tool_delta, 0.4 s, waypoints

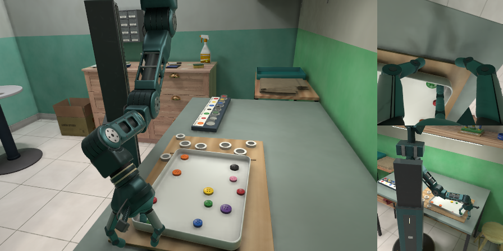R -139 475 432, 0 100 0, -86 0 51, 72, tips 0 -44 152, 38 22 153, -39 22 152. Base. Camera 509, -2 41 91, 100 4 0

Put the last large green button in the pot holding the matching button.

R467450497500500500499t500501500i500500500m500500500 B500500500
